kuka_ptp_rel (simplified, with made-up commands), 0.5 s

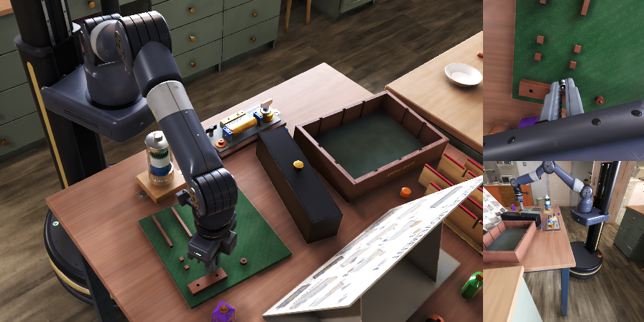R joints 32 65 40 0 75 -35, 597 -337 877, 0 0 -100, -5 100 0, 9. Torso joints 482. Base. Camera 885 -810 1745, -31 62 -72, 87 50 5

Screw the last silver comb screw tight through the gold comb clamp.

PTP_REL {A1 -0.22, A2 -2.23, A3 0.27, A4 -0.14, A5 1.53, A6 -0.26}
GRIP(0.0)
